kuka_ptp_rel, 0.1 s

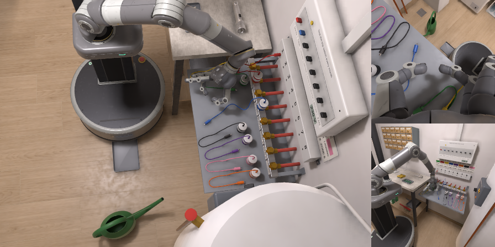R joints -60 51 18 87 162 -89 83, 355 462 84, 37 -46 -80, -76 -66 3, 25, tips 0 -26 158, 30 124 158, 0 23 160, -30 125 157. Torso joints 736. Base. Camera 955 190 1597, -30 9 -95, 11 99 6

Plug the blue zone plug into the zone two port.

PTP_REL {A1 2.37, A2 0.57, A3 1.90, A4 -0.21, A5 -1.49, A6 0.54, A7 -0.39}
GRIP(26.9)
SET_thumb({thumb_x 0.0, thumb_y -1.2, thumb_z -0.3})
